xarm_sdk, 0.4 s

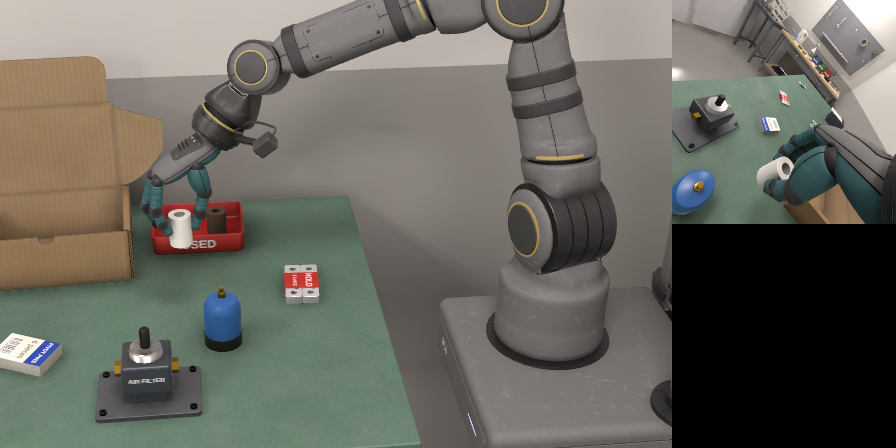R 502 -107 147, 0 0 -100, 99 14 0, 21, tips 13 22 104, 20 55 105, 6 56 105. Base. Camera 461 1104 808, -11 -87 -48, -99 12 1
arm.set_servo_cartesian([501.9, -107.1, 146.6, 180.0, 0.3, 98.1])
arm.set_gripper_position(217)
arm.move_thumb(13.3, 22.0, 104.4)
arm.move_index(20.0, 54.9, 105.2)
arm.move_middle(5.6, 55.5, 105.3)
base.move(0.0, 0.0, 0.0)

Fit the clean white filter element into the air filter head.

arm.set_servo_cartesian([538.1, 14.7, 145.6, 179.8, -0.2, 97.6])
arm.set_gripper_position(58)
arm.move_thumb(14.9, 37.8, 100.2)
arm.move_index(18.4, 46.8, 103.0)
arm.move_middle(5.3, 47.7, 102.3)
